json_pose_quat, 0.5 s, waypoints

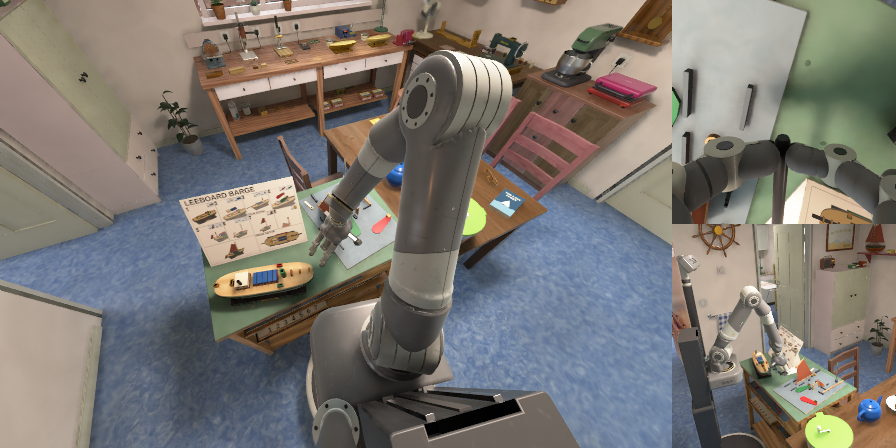R 456 57 101, 11 6 -99, -55 83 -1, 3, tips 0 -15 158, 30 95 176, 0 11 161, -30 95 176. Camera 11 142 870, 56 -12 -82, -20 -98 0
{"arm": {"position": [0.456, 0.057, 0.101], "rotation": [0.063, -0.288, 0.955, 0.014], "gripper": 0.003, "thumb": [0.000, -0.015, 0.158], "index": [0.030, 0.095, 0.176], "middle": [0.000, 0.011, 0.161], "ring": [-0.030, 0.095, 0.176]}}

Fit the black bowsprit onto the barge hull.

{"arm": {"position": [0.404, 0.050, 0.122], "rotation": [0.029, -0.493, 0.866, 0.073], "gripper": 0.000, "thumb": [0.000, -0.005, 0.152], "middle": [0.000, -0.006, 0.150], "ring": [-0.030, 0.096, 0.176]}}
